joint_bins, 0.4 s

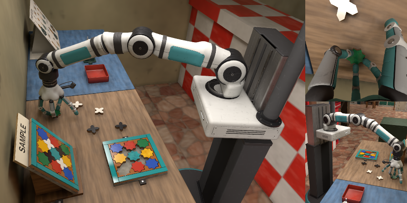R joints 7 75 41 0 64 -72, 789 -92 26, 0 0 -100, 42 91 0, 35, tips 0 -24 145, 99 -32 140, 16 20 146, -17 21 146, -99 -32 140. Torso joints 718. Base. Camera 463 877 814, -11 -80 -58, -99 6 10

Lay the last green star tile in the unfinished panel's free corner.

125 101 162 128 121 138 32 128 127 129 124 129 130 129 130 129 127 129 128 133 129 131 128 128 128 128
